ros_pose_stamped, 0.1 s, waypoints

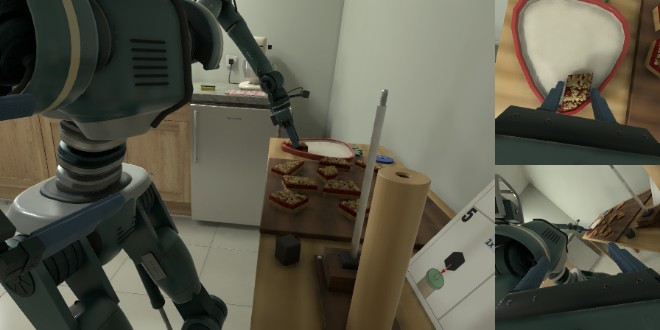R 181 -292 221, 17 98 0, 79 -14 -60, 110. L 295 529 35, 45 6 -89, 12 -99 0, 51. Base. Camera 397 -499 314, -23 91 -34, 96 26 5
right_pose: {position: {x: 0.1808, y: -0.2916, z: 0.2210}, orientation: {x: -0.657, y: -0.261, z: -0.371, w: 0.602}}
right_gripper: {position: 0.1100}
left_pose: {position: {x: 0.2951, y: 0.5294, z: 0.0354}, orientation: {x: -0.971, y: -0.060, z: -0.231, w: 0.015}}
left_gripper: {position: 0.0506}
base: {forward: 0.0000, left: 0.0000, turn_left: 0.000}

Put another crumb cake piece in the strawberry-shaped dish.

right_pose: {position: {x: 0.1818, y: -0.2912, z: 0.2213}, orientation: {x: -0.657, y: -0.261, z: -0.371, w: 0.602}}
left_pose: {position: {x: 0.2967, y: 0.5277, z: 0.0624}, orientation: {x: -0.972, y: -0.055, z: -0.227, w: 0.016}}
base: {forward: -0.0001, left: -0.0005, turn_left: 0.000}
